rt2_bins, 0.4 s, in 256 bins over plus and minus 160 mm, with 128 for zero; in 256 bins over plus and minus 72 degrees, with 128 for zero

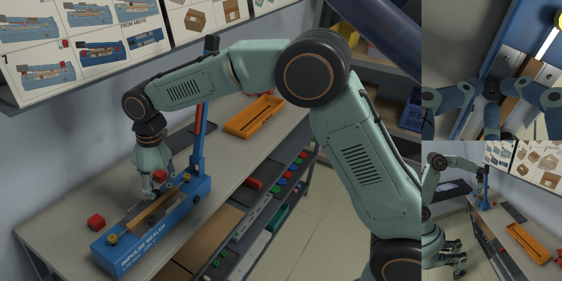R 502 92 930, 0 0 -100, -100 10 0, 21, tips 0 -18 147, 16 9 146, -16 10 146. Base. Camera 51 498 1489, 47 -68 -57, -82 -58 1

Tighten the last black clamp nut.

0 128 128 127 128 128 126 254 128 133 126 122 125 125 133 124 125 128 128 128
